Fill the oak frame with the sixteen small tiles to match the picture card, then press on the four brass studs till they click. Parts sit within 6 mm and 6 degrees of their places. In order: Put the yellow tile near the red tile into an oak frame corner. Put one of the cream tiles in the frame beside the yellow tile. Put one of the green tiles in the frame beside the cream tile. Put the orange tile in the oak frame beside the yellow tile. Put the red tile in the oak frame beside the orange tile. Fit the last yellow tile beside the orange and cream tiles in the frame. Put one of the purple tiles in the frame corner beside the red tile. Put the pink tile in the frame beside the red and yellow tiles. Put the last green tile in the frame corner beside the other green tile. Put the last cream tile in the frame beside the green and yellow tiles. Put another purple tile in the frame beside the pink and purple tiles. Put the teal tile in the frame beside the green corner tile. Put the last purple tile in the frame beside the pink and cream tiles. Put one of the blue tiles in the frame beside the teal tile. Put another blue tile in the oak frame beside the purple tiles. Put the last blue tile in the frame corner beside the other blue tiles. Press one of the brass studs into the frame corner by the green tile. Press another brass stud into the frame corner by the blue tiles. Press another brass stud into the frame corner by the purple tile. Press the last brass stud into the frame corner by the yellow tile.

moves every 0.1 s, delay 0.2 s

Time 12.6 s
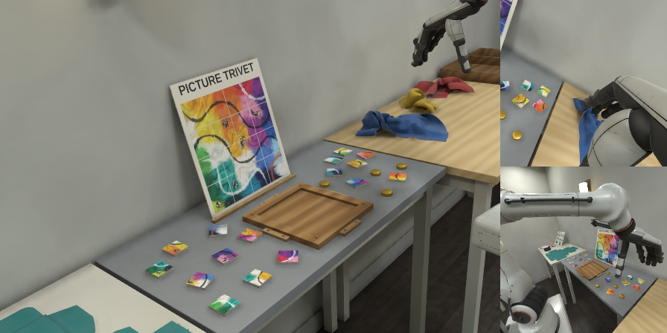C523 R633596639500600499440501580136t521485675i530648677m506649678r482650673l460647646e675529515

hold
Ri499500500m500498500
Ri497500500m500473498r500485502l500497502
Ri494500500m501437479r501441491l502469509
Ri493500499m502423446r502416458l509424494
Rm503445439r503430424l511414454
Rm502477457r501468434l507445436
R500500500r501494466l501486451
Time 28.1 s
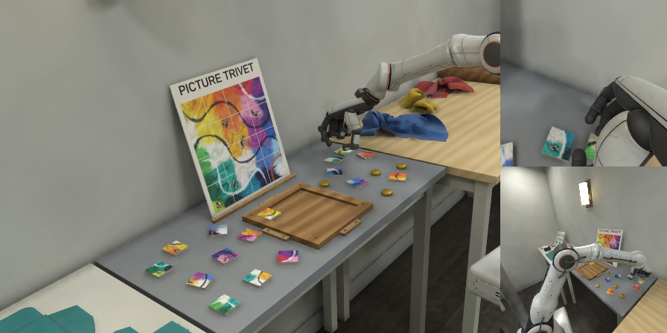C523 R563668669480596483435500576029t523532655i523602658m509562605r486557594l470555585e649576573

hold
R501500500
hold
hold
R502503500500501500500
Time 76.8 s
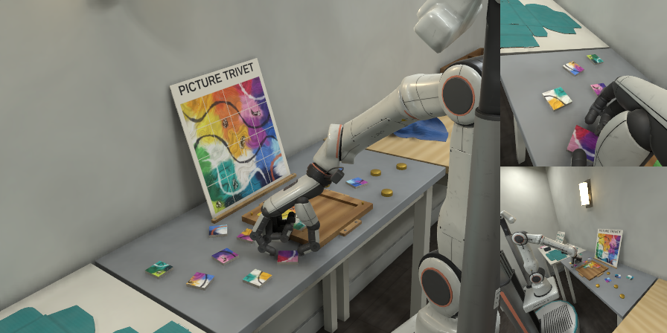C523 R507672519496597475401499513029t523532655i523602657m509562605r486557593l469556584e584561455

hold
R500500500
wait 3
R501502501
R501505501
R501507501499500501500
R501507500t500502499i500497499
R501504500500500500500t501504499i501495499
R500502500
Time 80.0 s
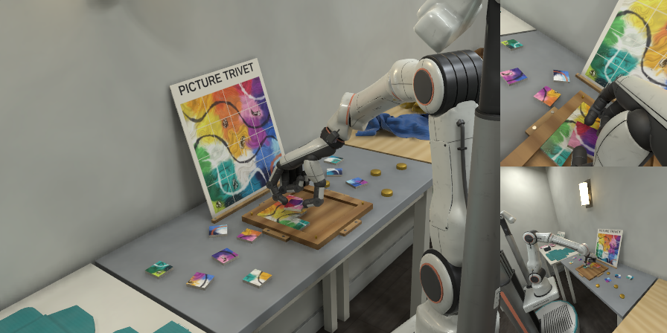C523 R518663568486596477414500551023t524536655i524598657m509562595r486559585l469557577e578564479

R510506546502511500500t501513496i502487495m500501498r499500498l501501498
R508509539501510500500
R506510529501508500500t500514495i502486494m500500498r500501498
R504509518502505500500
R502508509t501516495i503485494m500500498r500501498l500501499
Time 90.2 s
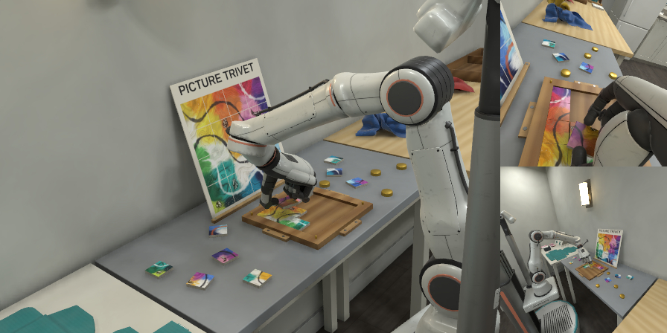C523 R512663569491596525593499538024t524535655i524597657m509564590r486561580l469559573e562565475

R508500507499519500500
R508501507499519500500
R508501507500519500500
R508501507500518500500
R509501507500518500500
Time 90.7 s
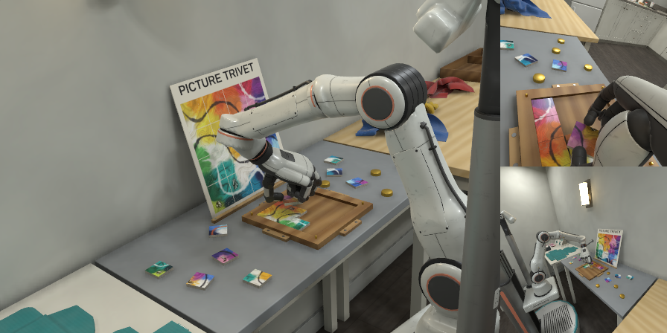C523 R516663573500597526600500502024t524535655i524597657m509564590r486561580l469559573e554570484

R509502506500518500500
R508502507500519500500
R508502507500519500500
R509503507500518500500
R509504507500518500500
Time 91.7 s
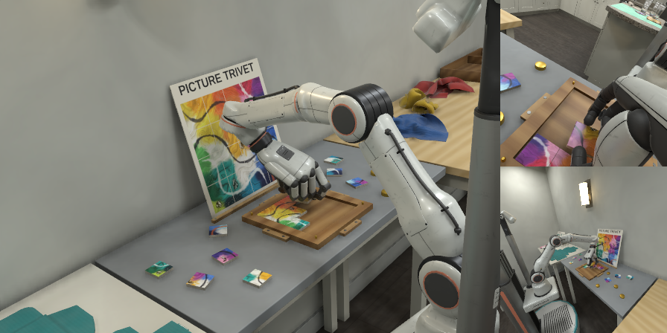C523 R525666580517597519578499437024t524535655i524597657m509564590r486561580l469559573e547584505

R502504500
Rt500516495i502485494m500500499l500500499
R501499500t500511496i501490496r500501498
Rt500508497i501493497
Rr500500499
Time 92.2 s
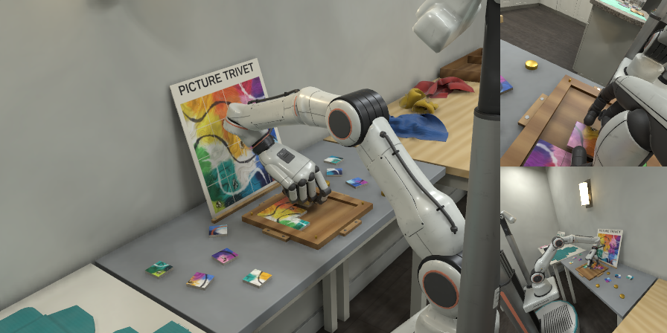C523 R526669581519597518573499431024t524535655i524597657m509564589r486561580l469559572e546586507

R501500499
R500501499
R500503499
R500505499t500507498
R499504499t500503499i500497499
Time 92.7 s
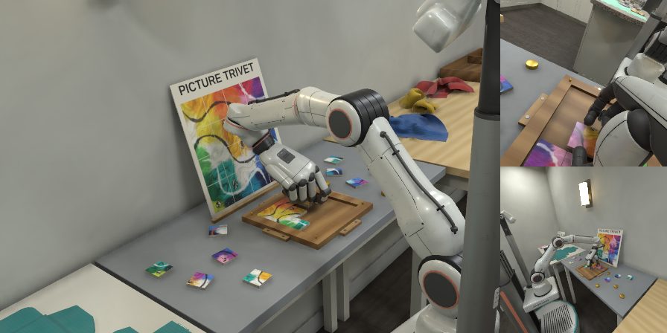C523 R526670581519597518573499431024t524535655i524597657m509564589r486561579l468559572e546586507

R496502499t500499500i500501500
R496500499
Rt500498500i500502500
R500499500t500497500i500502500
Ri500502500
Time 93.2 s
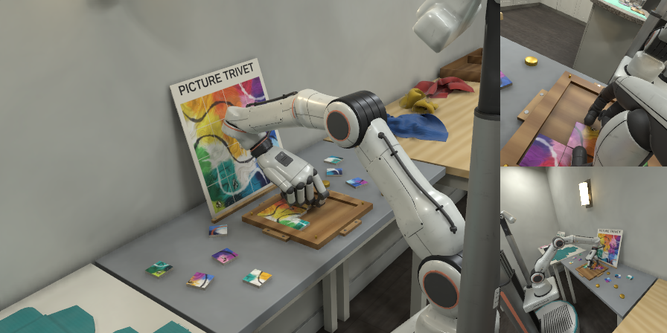C523 R525671580519597518573499431025t524535655i524599657m509564589r486561579l468559572e545587507

Ri500501500
R499497498500499501500t499498501i499502500m500499504r500499502l500499502
R497493497500498501500
R490489492500495500500m500499507r500498506l501498505
R482488486500491500500m500499508
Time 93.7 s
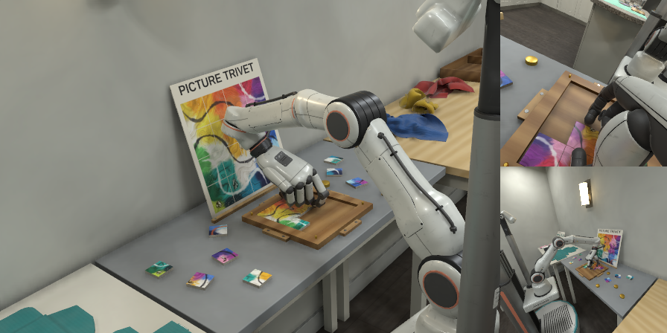C523 R524670580518597518574499432030t523531655i523601657m509563592r486560581l468558573e545586507

R474488480501486500500m500500508r500496506l502497505
R469490477501483499500m500499508r500497505l502497505
R465491474500482500500r500497505
R465494474500482500500m500499504r500500503
R466495475500482500500r500500503l500500502
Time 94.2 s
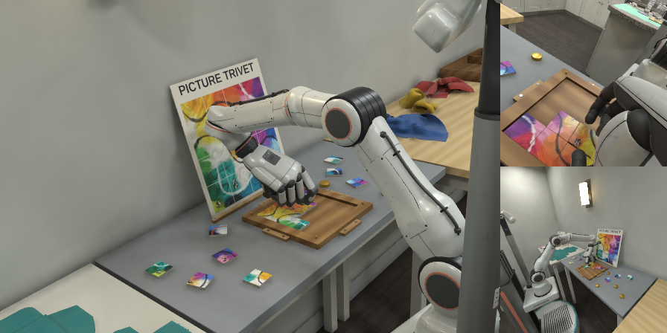C523 R511665571514596522587499451030t523531656i523602657m509562603r486556589l470554580e541582497

R465496475500482500500r500501502
R465496475500482501500r500501502l500501502
R466497474500482501500r500501502
R465497474499481500500l500501502
R465498475499481500500
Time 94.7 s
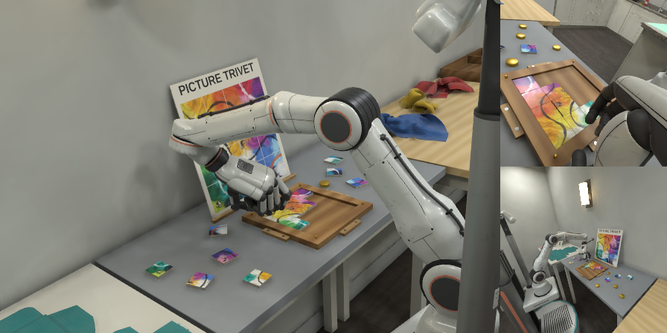C523 R489663557504596526599499487029t523531656i523602657m509561605r486557593l470555584e537579486

R466499476500482501500
R466499476500482501500
R465499475500481501500
R465500475500481501500
R466501475500481501500
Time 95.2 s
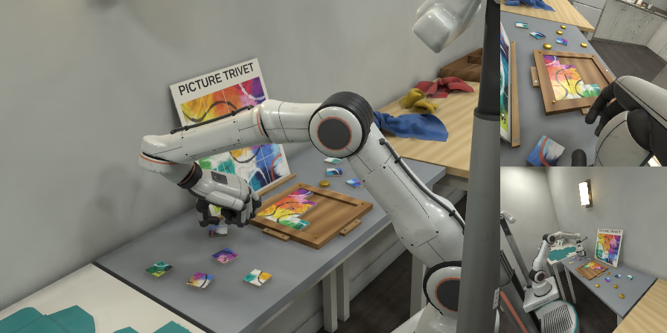C523 R468663544496597525598498522029t523531656i523602657m509561605r486557594l470555585e533579477

R467501476500482501500
R466502476500482502500
R466503476500481502500
R466504476500481501500
R466505477499482501500
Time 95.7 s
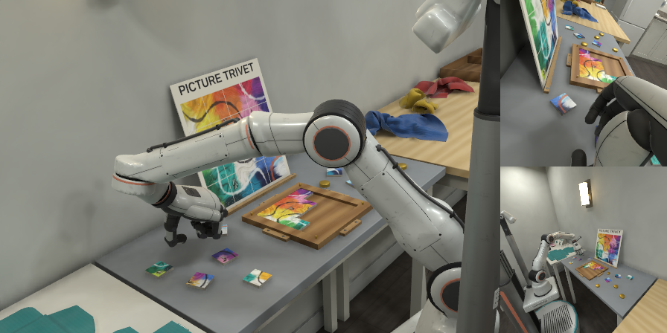C523 R448665531487597523584498554029t523531656i523602657m509561605r486557594l470555585e529581470

R470507480499484501500
R474509482500486502500
R483509488500490502500
R491509493500494501500
R498506498
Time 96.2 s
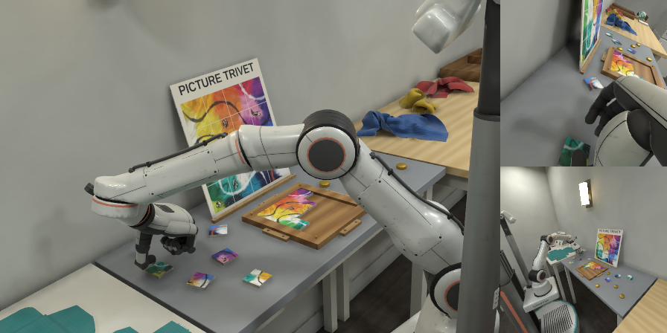C523 R432669520482597518566498575029t523531656i523602657m509561605r486557594l470555585e525583465

hold
hold
hold
hold
R501502500500499501500
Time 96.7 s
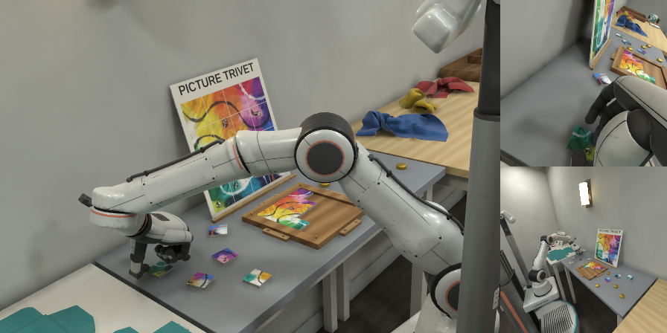C523 R431671520481597518564499576029t523531656i523602657m509561605r486557594l470555585e525583465

R501505500
R501507501500499500500
R502506500t501503499i501497500
R502504500t501505499i501495500
R501501500
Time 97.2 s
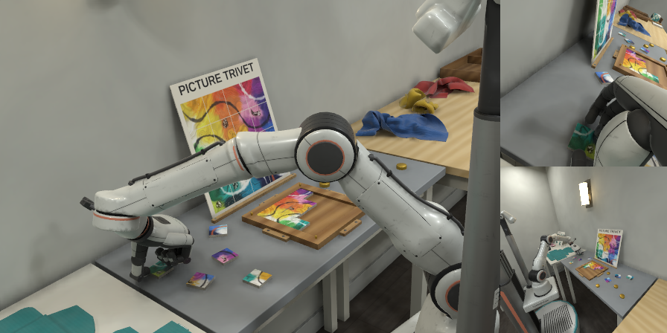C523 R431674520481597517563499577027t523532655i524600657m509561605r486557594l470555585e524584465

Ri500494500
Rt500503499i500497499
Rt500505499i500496498m500500498r500501498l501500498
Ri501496498m500500496r500501497l501501497
Rr500501496
Rt501506498i501495498m500500497l500501497
R503495500t501507498m500500497r500500497
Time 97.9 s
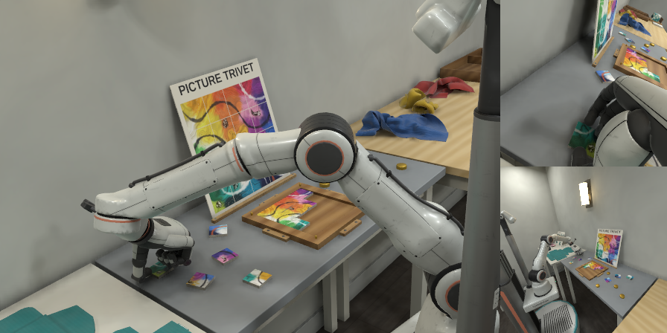C523 R431674520481597517563499577023t523535655i524597656m509562602r486558591l470556583e524584465

R507490501
R516485505t501508498i501493498m500501497r499501497l500500498
R527483509500501500500
R539483512t501509497i501492497m500501498r500501498l500500498
R547485514500501500500
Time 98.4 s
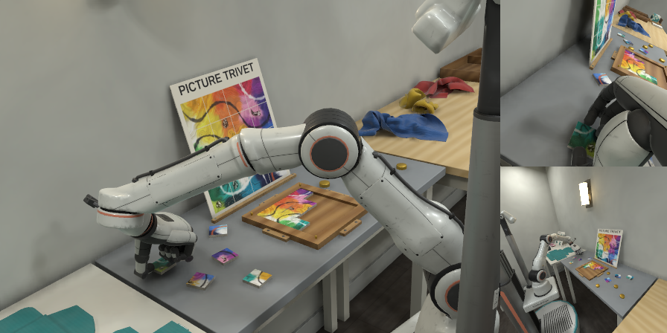C523 R436670521480597517563499577023t524535655i524597657m509562598r486558587l470557579e530579466

R550488515500502500500t500510497i501491497m500500498r500501498l501501498
R551491516
R552493516500502499500t501511496i502489496m500500498r499501498
R553494516
R553495516500502499500t501513496i502488496m500500498r500500498l500500498
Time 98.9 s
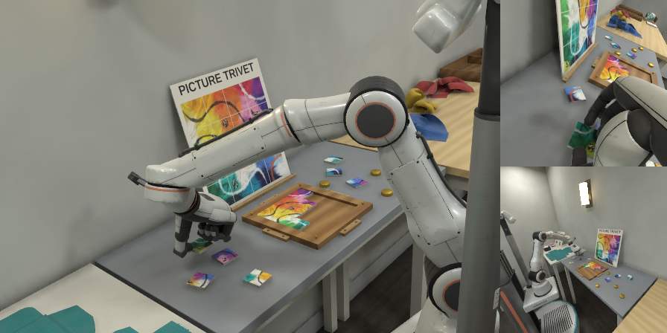C523 R461664529480596517565500576024t523535655i524597657m509563596r486559585l470558577e553567465

R552496516
R553498516500502498500t501514495i502487495m500500498r500501498l500501498
R552499516
R551500516501502499500t501515494i502486494m500501498r500501498
R552501516
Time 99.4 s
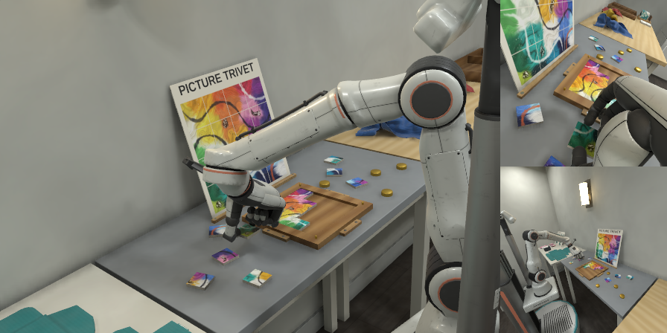C523 R492663538480597517566500575023t524535655i524597657m509563593r486560582l469559574e574561461

R552503516501502499500t501516494i503484494m500501498l501500499
R549505516
R543508514501502499500m500500498r499501498l500501499
R534509511
R522509507501502498500
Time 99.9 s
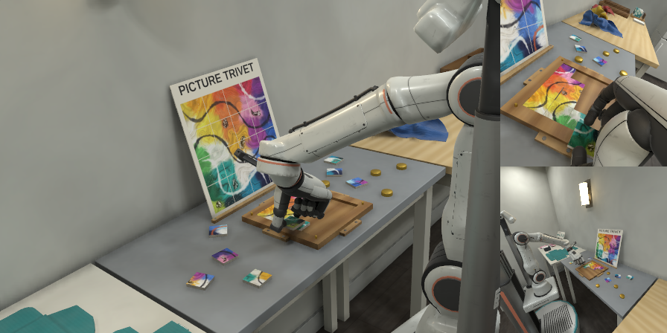C523 R517665545480596518568501574024t524535655i524597657m509564590r486560581l469559573e589561453

R511508504
R504505502
Rt500512496i501488495l501500499
Rt500508497i501492497m500501499r500501499
hold
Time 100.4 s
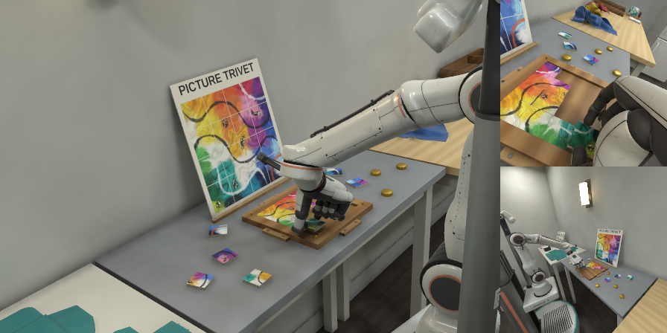C523 R525669548482597519569499573024t524535655i524597657m509564589r485561580l468560573e590561452

Ri501492497
hold
R500500499
R501502499
R501504499
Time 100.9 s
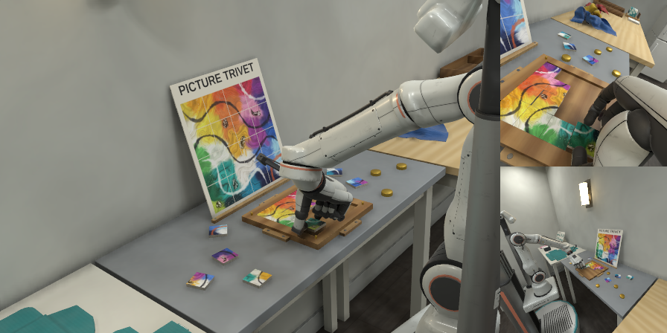C523 R525669548482597519569499572024t524535655i524597657m509565588r486562579l469560572e590561452

R501505500
R500504499t500504499i501496499
R499501497t500501500i500499500
R498500497t500499500i500501500
Rt500498500i500502500
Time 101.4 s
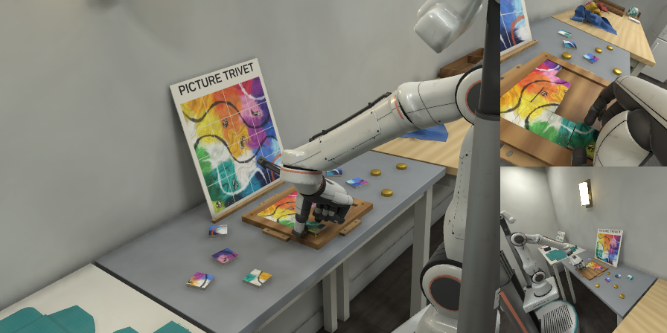C523 R525671547482597519569499572025t524535655i524597657m509565588r486562579l469560572e589561453

Rt500496500i500503500
hold
hold
hold
Rt500498501
